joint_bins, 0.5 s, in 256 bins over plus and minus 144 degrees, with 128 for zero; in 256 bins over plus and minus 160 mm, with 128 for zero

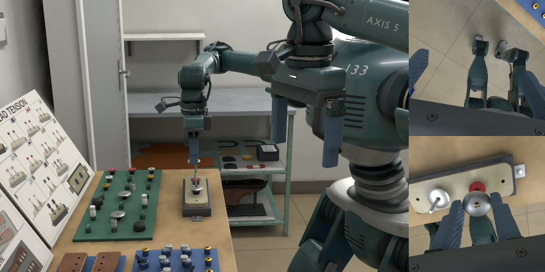R joints 93 82 -95 136 -92 88 -102, 305 -301 110, 1 0 -100, -40 -92 0, 33. L joints 120 54 -90 116 117 -104 65, 359 211 301, 0 0 -100, 0 -100 0, 110. Torso joints 412. Base. Camera 772 729 518, -42 -86 -30, -90 44 -1

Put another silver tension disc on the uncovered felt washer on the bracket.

127 128 128 128 127 127 129 65 128 128 128 128 128 128 128 255 128 128 128 128
